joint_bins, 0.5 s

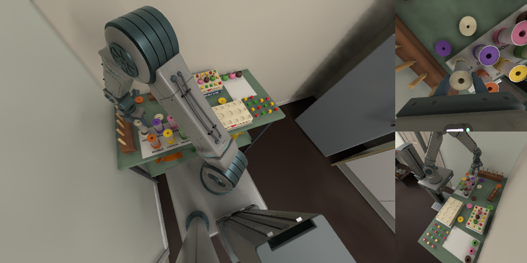R joints -34 31 3 108 -3 41 70, 452 286 132, 0 -1 -100, -52 -86 0, 50. Torso joints 540. Base. Camera -15 128 734, 45 -17 -88, -35 -94 0

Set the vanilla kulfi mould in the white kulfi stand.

126 143 127 131 127 110 130 92 128 128 128 128
